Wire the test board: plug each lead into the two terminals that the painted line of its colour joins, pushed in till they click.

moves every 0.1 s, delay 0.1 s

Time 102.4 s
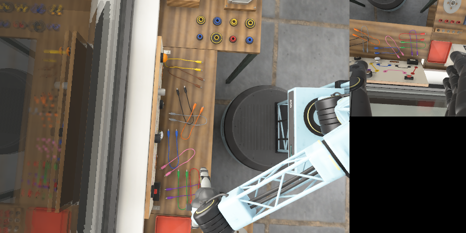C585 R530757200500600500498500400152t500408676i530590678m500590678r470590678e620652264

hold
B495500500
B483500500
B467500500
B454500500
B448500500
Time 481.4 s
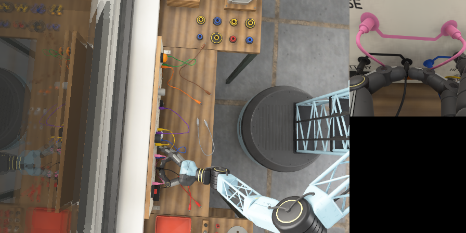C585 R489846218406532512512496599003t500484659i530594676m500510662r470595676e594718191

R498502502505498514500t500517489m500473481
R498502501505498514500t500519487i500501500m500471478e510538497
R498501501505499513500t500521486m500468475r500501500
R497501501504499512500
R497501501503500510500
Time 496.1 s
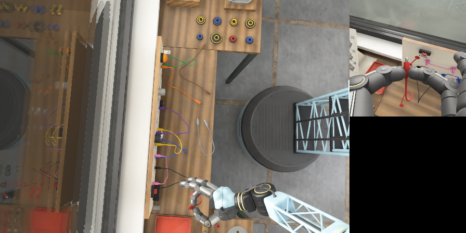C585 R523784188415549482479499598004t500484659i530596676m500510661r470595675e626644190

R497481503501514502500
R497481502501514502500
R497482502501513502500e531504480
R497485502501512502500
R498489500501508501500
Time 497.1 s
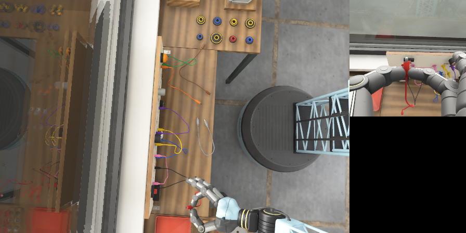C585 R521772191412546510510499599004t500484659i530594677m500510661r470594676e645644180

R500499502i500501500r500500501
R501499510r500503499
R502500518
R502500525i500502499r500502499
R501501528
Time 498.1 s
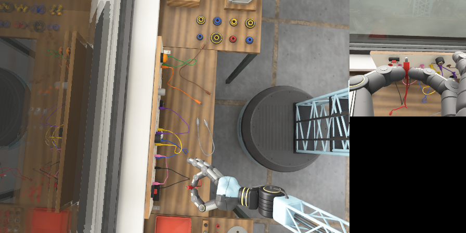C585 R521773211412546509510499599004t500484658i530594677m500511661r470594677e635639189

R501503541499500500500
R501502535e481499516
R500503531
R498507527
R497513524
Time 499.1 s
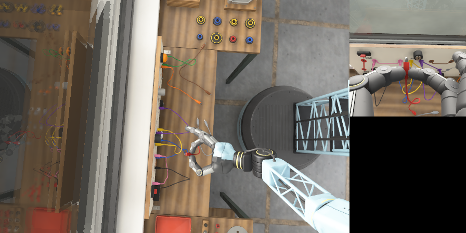C585 R520786236412547509511500599004t500484658i530594677m500511661r470594677e614648197

R498517467500501497500t500510493m500485491e510512482
R499521464499502497500t500511493m500484490e512516479
R501527465499503496500t500510493m500485491
R501531465500505496500
R502533467500506496500t500511493m500484490
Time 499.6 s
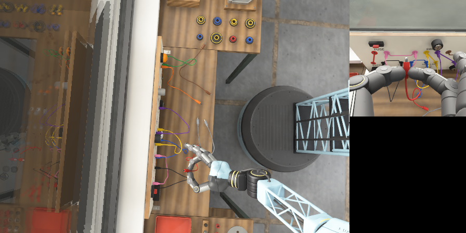C585 R519798219415552512514501599004t500484658i530595677m500511661r470595676e619657187

R503535468500507496500
R502534471501509496500t500512492m500480487e522538468
R502531476501509496500t500514491m500478485e524539469
R503526480501508497500t500516489m500475482e523534474
R503524483500508497500t500518487m500471478e509526486
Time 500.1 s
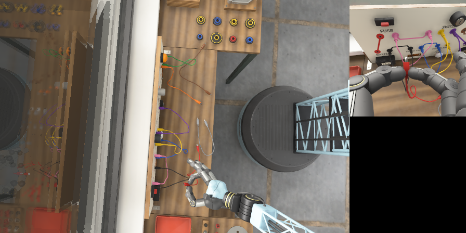C585 R520816203422557524528498596004t500484658i530595677m500511662r470595676e628675171

R502525483500509497500t500519486m500470477e491516500
R502527482501510497500t500517488i500499500m500472480r500499501e473509513
R502529483501510496500t500515490i500498501m500477484r500497501e467511517
R503533483500511496500t500511493i500497501m500481488e469519515
R504538483500511496500t500512492i500499500m500480487r500499501e471528513
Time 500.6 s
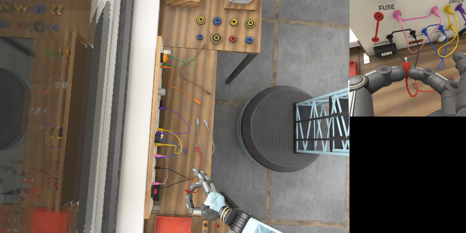C585 R522830194430561537543495590004t500484658i530594677m500511662r470594676e622685172

R505540485500511496500t500509494i500499500m500485490e474534511
R504538489500510496500t500510493i500501499m500483489r500501500e479535509
R504538492500509496500t500510494m500484490
R504537493499508497500t500509494
R503534495499507498500i500501500r500501499
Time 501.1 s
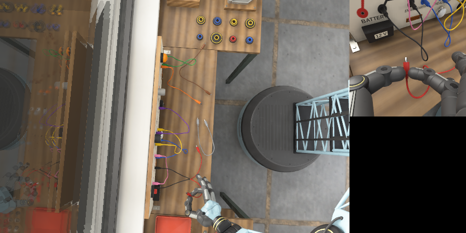C585 R525851187443565550559490580004t500484658i530593677m500511662r470593677e609702177

R503528497499505498500i500501500
R503515498
R501504499500501499500
Rt500510494m500483489
Rt500512492i500501500m500480486
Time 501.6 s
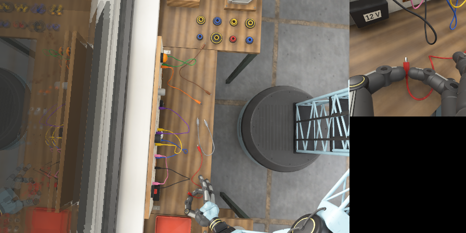C585 R526862185450567554566489575004t500484658i530594677m500511662r470594676e605714180

R500500501t500509494i500499500m500484490r500499501
Rt500511493i500499500m500482488
Rt500513492i500499500m500479485r500500501
Rt500514491i500501500m500477484
Rr500500499
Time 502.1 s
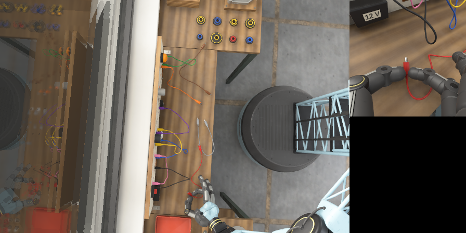C585 R526862185450567554566489575004t500484658i530593677m500511662r470594677e605714180

R498500501500498500500m500476483r500500499
R494501501501495499500t500516489m500473480
R490501501502492499500t500518488m500471477
R488500502502491498500t500516489m500473480r500499501
R489501502502491498500t500514491i500498501m500477483r500498501
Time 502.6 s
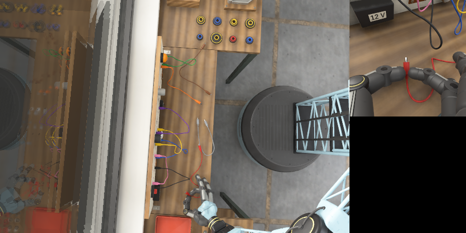C585 R523863185447567552559486579004t500484658i530594677m500511662r470594676e605714180

R490503502501492498500t500513492m500478485
R494507501501494499500t500515491i500499500m500476483r500499500e502505497
R497508501e503510497
R499508500t500508495m500486491
R499507501t500501499m500498499
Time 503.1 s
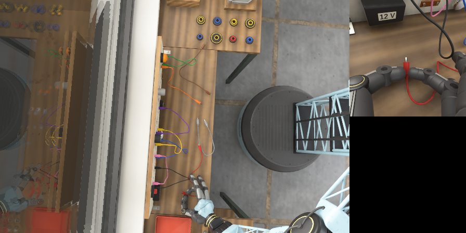C585 R519865186443567548550482584004t500484658i530593677m500511662r470595675e605716181

Rt500499500m500501500
Rr500497502
R501504501t500498500m500502500
Rt500498500
Rt500495500m500505500r500496502
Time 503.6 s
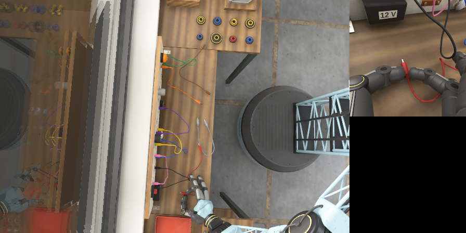C585 R519865185444567549550480584006t500483658i530593677m500512662r470596675e604717181

R501504502t500494500i500516492m500507499r500506497
Rt500496500i500521489r500520488
Rt500499500i500520488m500503499r500518489
Rt500501500i500516489m500501499r500524482
Ri500512490r500515489
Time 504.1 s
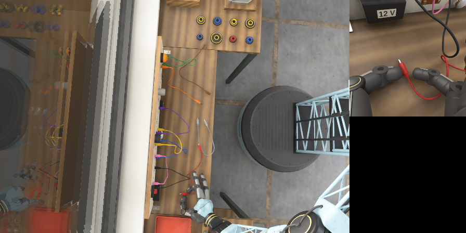C585 R519866186444567548551482584017t500478658i530613666m500519661r470613666e604718181

Rt500501500i500509493r500508494
Rt500501500r500502499
Ri500503498
hold
hold
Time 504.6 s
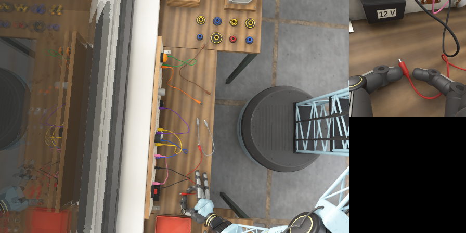C585 R519866186443567548551483585016t500479658i530625657m500519660r470625656e605717180

hold
R500500500499498500500i500502498
R499501500499496500500
R499501500499494501500
R499501500498494501500
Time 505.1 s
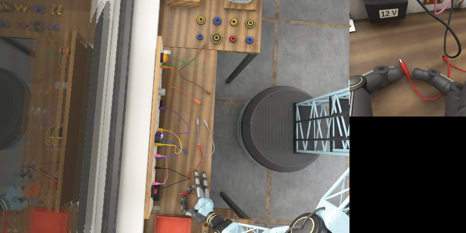C585 R519866186441567545547484587016t500480658i530623659m500519660r470625657e605717180

R500502500498495501500t500499500
R500502500499495501500
R500502500499494500500
R500503500498494500500t500498501
R501503500498495500500t500498502
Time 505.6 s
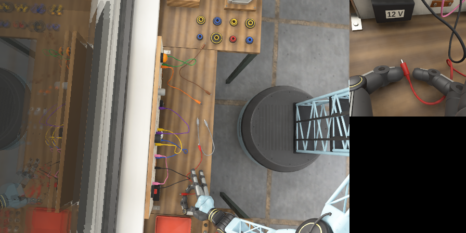C585 R518867186436568536538487592015t500480657i530623659m500519660r470625657e609716177

R501503500499495500500r500502498
Rt500502501i500502498m500496500r500499501
Rt500504501m500495500
Rm500495500
Rt500504501m500495500
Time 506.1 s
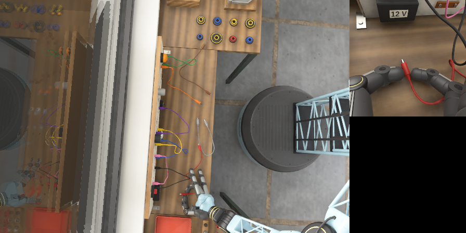C585 R518867185434568532534489594010t500482657i530622659m500515660r470626656e612715174

Rm500495500
Rt500501499i500502498m500495497r500498502
R499500501i500501499r500497503
R496493501t500503499i500500499m500494497r500496504e502496498
R492486500t500503499i500500499e501491499
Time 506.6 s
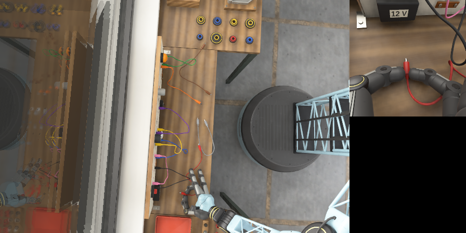C585 R518867186434568532533489594005t500483657i530621661m500512659r470625657e612715174

R491484500i500500499m500494498r500496503e499488501
R492488502t500505498i500501499m500493497r500496503e496491503
Rt500505497i500501499m500492496r500495504e498496502
R499499500t500506497i500501500r500492506
Rt500507497i500499500m500491495r500492506
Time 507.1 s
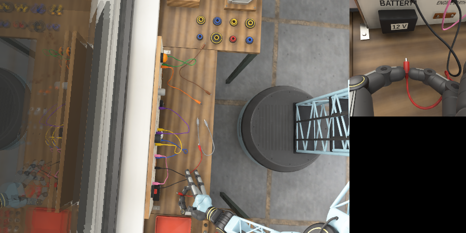C585 R515861186434568532533489594005t500483658i530615665m500511660r470618663e612711175

Rt500507496i500499500m500490494r500492505
Ri500496503m500489494r500493505
R500498500t500508495i500492505m500488493r500493504
R501486498500498502500i500492505m500487493r500493504
R502472497501496503500
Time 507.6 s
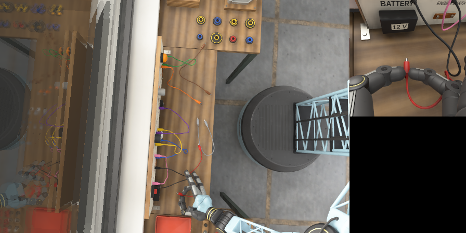C585 R515860186434568532533489594004t500484658i530609669m500511660r470606671e612711175

R502462496501495503500t500509495i500493504m500486492r500494503
R498459495501494503500i500493504r500493503
R486466496500492502500
R474476496499491500500t500510494i500495502r500495502
R465489499498491498500e488497508
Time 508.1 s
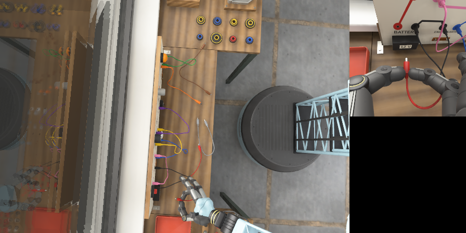C585 R512842183427564523522490597004t500484658i530600674m500511660r470597675e620698170

R462498500496492497500i500496501e479502514
R465508501493498496500t500511493i500497501m500483489r500499501e476507517
R469515504492504495500t500512492m500481488e476514517
R473513504493505495500t500513492i500501500m500480488r500501500
R477507503496503497500t500514492i500503499m500480487r500503499
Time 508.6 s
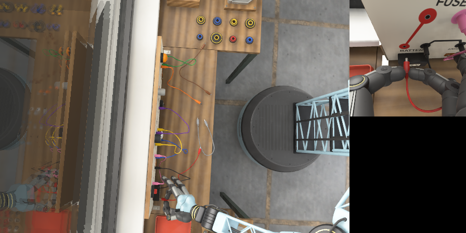C585 R494845183431571514518498598004t500484658i530595676m500511660r470595676e610701177

R487502502t500514491i500504498m500479486r500504498
R496501500499500500500t500515491m500478486r500504498
Rt500514492i500499500m500480488r500499500
Rt500510494i500496502m500485492r500496502
Rt500511494
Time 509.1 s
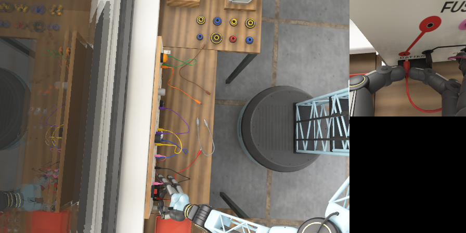C585 R489846184433573513520500598004t500484659i530598674m500511661r470598675e605703180

Rm500484491
hold
hold
hold
Re493495507
Re486491514
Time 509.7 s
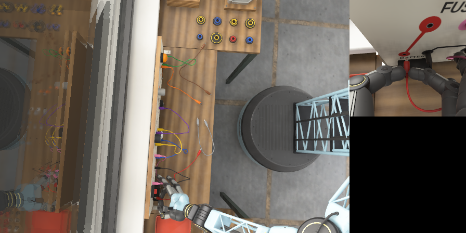C585 R489846184433573513520500598004t500484659i530595676m500511661r470595676e605703180

Re483489518
Re483491518
Re483491519
Re482493520
Re483494520
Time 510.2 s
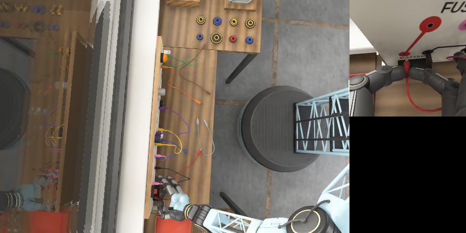C585 R489846184432572514520500598004t500484659i530595676m500511661r470595676e597699189

Re483496520
Re483496521
R497500498
R493499497500500499500
R492500497
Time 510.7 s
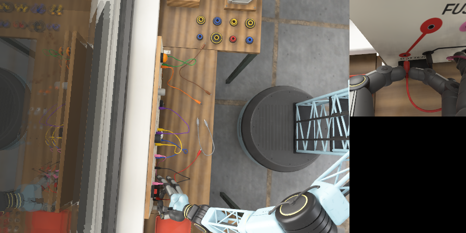C585 R488846183433573514520500598004t500484659i530595676m500511661r470595676e589696198

R494498499t500512492m500482489
R497498501501499502500t500514491m500480487
R498498501503499506500t500515490m500477485
R499500501504499510500t500517488m500474482
R500501501505498513500t500519487m500472480
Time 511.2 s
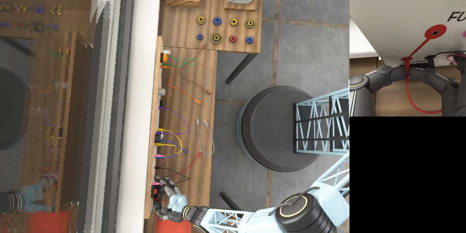C585 R487845183429569515520498598004t500484659i530595676m500511661r470595676e590698197

R500501500506497514500t500521485m500470477
R500500500506498514500
R501501501506498513500
R500501501506498514500t500519487i500499501m500471480r500499500
R500501501506497514500t500517488m500474482
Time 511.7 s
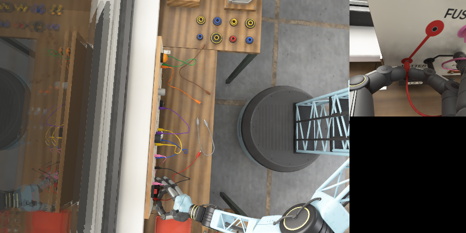C585 R487845183414549518516493598004t500484659i530595676m500511661r470595676e597708188

R500501501506497514500t500515491i500498501m500478486r500498501
R500501501506497514500t500517489i500499500m500475483r500499500
R500502501505497514500t500518488m500473481r500501500
R500501501505497514500t500517489m500475483r500501500
R499501500506497513500t500515491m500478486r500501500
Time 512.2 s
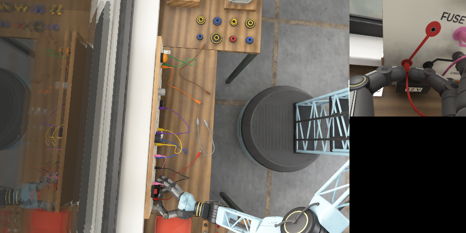C585 R487846183404524516513487598004t500484659i530593677m500511661r470594677e603724183

R499501501506497513500t500516489m500475483
R499502501505496514500t500515491m500478486r500499500
R498502501505496513500t500517489m500475483
R498501501504497511500t500518488m500473481
R498500501503498508500t500520486i500501500m500470478r500501500
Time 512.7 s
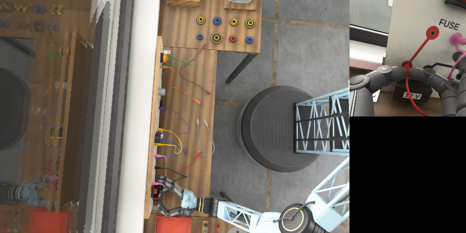C585 R487846183401501511511480597004t500484659i530594676m500511661r470593677e608741182

Rt500521485m500469477
R498500501500500501500
hold
hold
R495500502
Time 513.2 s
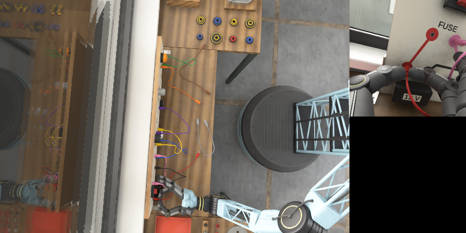C585 R487846183401495510511479597004t500484659i530595676m500511661r470595677e609746183

R491500503e498503503
R488499503e498504503
R488499503
R491499503
hold
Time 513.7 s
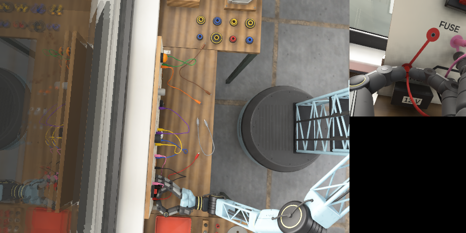C585 R485845183401495510511480597004t500485659i530595676m500512661r470595677e609747183

hold
R492500503
Rt500520487m500469478r500501499
R495500502500501500500t500514491i500509495m500478485r500509495
R498500500t500503496i500522487m500494494r500517491
R499500500t500497499i500522486m500504499r500522487
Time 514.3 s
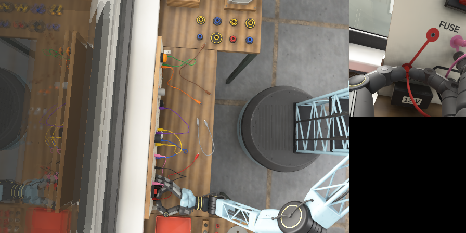C585 R485845183401495510511480597004t500485659i530596676m500512661r470596676e609747183

R500500500500501499500t500500499i500518488m500501499r500519487
R506498500499501497500t500497500i500513490m500505500r500513490
R510497499499501494500t500493501m500507501r500509492
R510496499499502489500t500490500m500509500
R509496499498504484500t500493500
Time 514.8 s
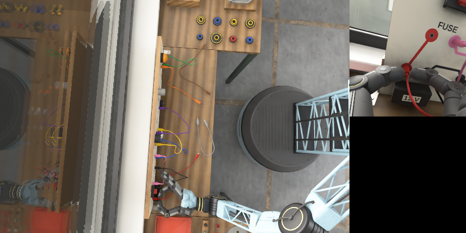C585 R487845183401500511511480597011t500482658i530624657m500516660r470622659e609742182

R507495499497504482500
R507495498498504482500t500499500
R507495499498504482500
R508495498498504482500
R508495499498504482500e492459507
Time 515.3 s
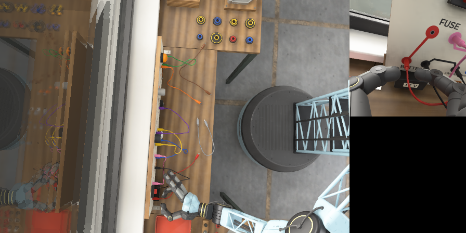C585 R492843182406529517511480597024t500475657i530625656m500522660r470624657e605719180

R507495499498504483500
R505496498498503486500
R504497499498502489500
hold
hold
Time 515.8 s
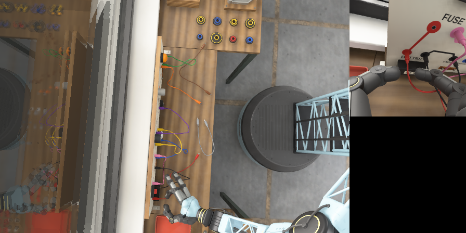C585 R495842182418553521512480597025t500475658i530625656m500523660r470625657e601702185

R500500500500500499500
hold
hold
hold
R502498500
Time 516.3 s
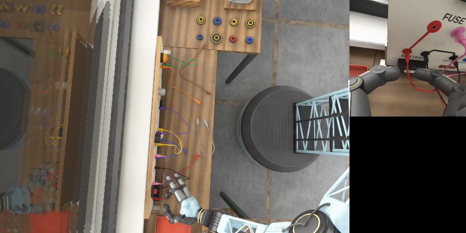C585 R495842181419555520511480597025t500475658i530625656m500523660r470625657e600701186

R513491498500502500500
R526482496500504500500
R538475496501507499500
R542474499501511498500
R536482505500515498500
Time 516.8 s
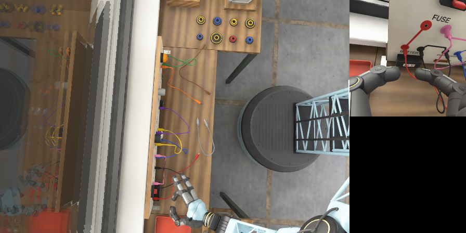C585 R505835180420555525516480597025t500475658i530625657m500523660r470625657e604692183

R526491511499518499500e503490500
R517500515499520499500e496502503
R513503515499520499500
R511505516499520499500
R511505517498520499500
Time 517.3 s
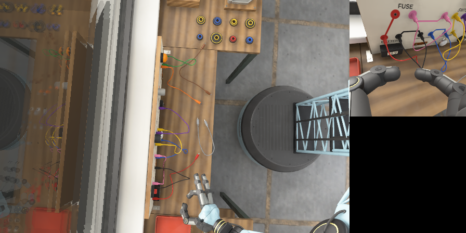C585 R518831186433558546544481588025t500475658i530625657m500523660r470625657e605687184

R511505517498520499500
R511504516498519499500
R510504516499519499500
R511504516499519499500
R510504516498519500500
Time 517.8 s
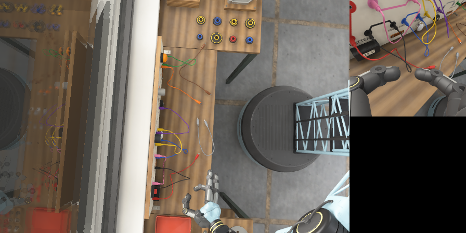C585 R525834195453560565572483568025t500475658i530625657m500523660r470625657e598691189

R510504516498519500500
R510504517498519500500
R510504516498519500500
R511504516498519500500e489507512
R511504516498519500500
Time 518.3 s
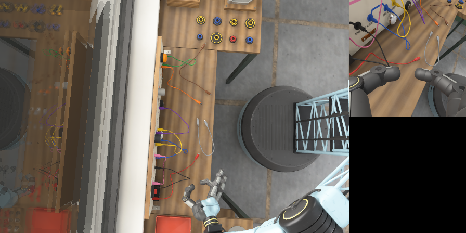C585 R531836203478563574591486540025t500475658i530625657m500523660r470625657e591695196

R510504516498519501500
R510504517498519501500
R510504516498519501500
R509506516499519500500
R505515517499518500500
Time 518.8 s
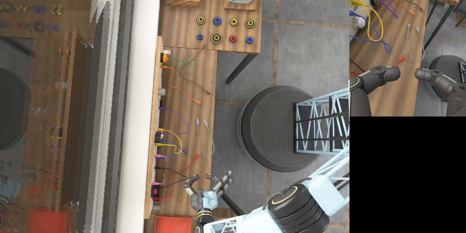C585 R537838212503566575599488507025t500475658i530625657m500523660r470625657e585698204

R500525518499517501500
R494534514499514501500
R490538511499509501500
R488536508500506501500e492545517
R490529506500504501500
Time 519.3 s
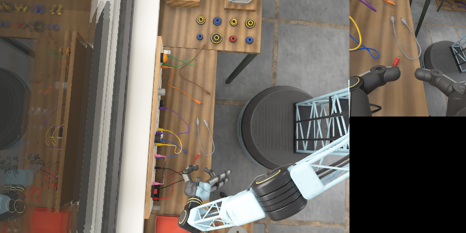C585 R536852219522567571597489480025t500475658i530625657m500523660r470625657e578715213

R494517505
hold
R500500500
hold
R499501502
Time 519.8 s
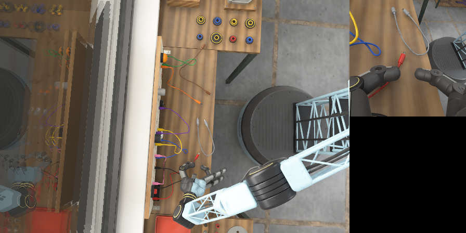C585 R534860221524567570597490476025t500475658i530625657m500523660r470625657e577725217

R500504509499500500500
R501508516
R500511521499500499500
R500513518
R500513512
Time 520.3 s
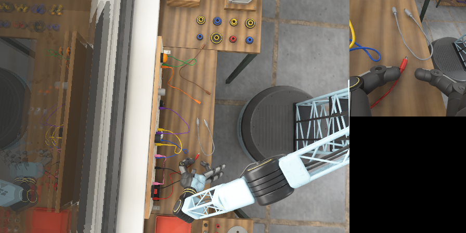C585 R533863227525568569597489476025t500475658i530625657m500523660r470625657e575726220

R500512506
hold
R501504500499500500500t500501501m500499500
Rt500504501m500495500
hold
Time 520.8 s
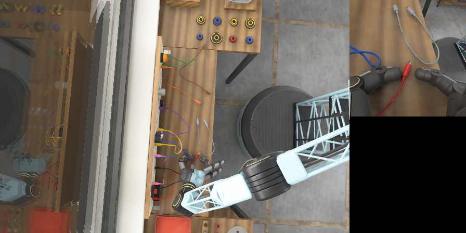C585 R533867230524568569597490476023t500476656i530625657m500523660r470625657e574729222

Rm500495500
Rm500495500
Rt500502501m500495500
Rt500502501m500495500
Rt500503501m500495500
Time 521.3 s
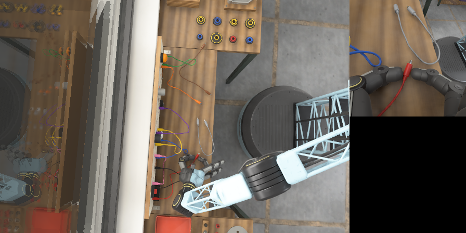C585 R533867230524568569597490476013t500479657i530625657m500515660r470625657e574728222

Rt500503501m500495500
Rt500504501m500495500
Rt500499501m500499500
Rt500505497i500497502m500490493r500497503
Rt500512493i500494505m500480485r500495505
